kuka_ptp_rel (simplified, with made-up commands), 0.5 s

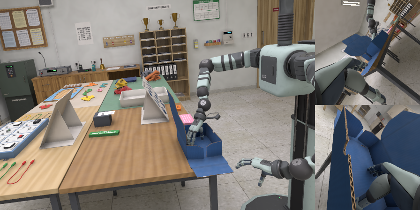R joints 86 29 60 101 21 25 -74, 489 -34 792, 4 3 -100, 74 67 5, 81, tips 12 -14 102, 18 89 104, 3 90 105, -11 90 102. L joints 78 75 23 96 -53 -28 -112, 358 313 787, 38 -42 -82, -52 63 -57, 81, tips 12 10 103, 18 -88 105, 3 -90 105, -10 -90 102. Torso joints 739. Base. Camera 747 1166 1355, -6 -96 -27, -99 9 -10

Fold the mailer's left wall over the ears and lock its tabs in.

R: PTP_REL {A1 -0.11, A2 -0.01, A3 -0.05, A4 -0.05, A5 -0.14, A6 0.05, A7 -0.10}
R: GRIP(75.7)
R: SET_thumb({thumb_x -0.3, thumb_y -2.0, thumb_z -1.7})
L: PTP_REL {A1 -39.76, A2 -13.34, A3 25.09, A4 -16.98, A5 -28.35, A6 7.83, A7 7.20}
SET_torso({t1 0.9})
